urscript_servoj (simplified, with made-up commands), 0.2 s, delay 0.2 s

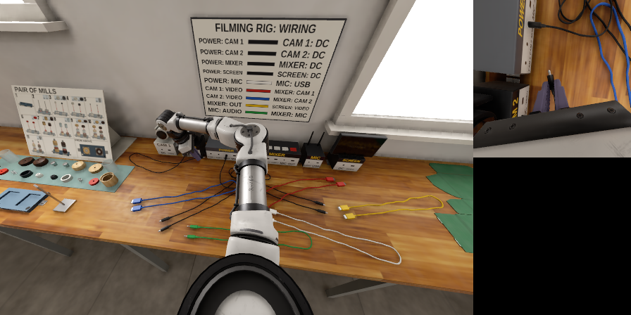R joints 4 96 -99 77 86 -99 143, 774 260 928, 11 -34 -94, -95 -31 0, 11. Torso joints 665. Base. Camera 251 10 1460, 71 8 -70, 12 -99 0
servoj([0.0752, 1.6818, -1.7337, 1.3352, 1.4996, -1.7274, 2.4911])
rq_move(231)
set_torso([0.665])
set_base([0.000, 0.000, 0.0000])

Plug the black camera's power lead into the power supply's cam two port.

servoj([0.2115, 1.7249, -1.7484, 1.5597, 1.4368, -1.6106, 2.1908])
rq_move(255)
set_torso([0.666])
set_base([0.000, 0.000, 0.0001])
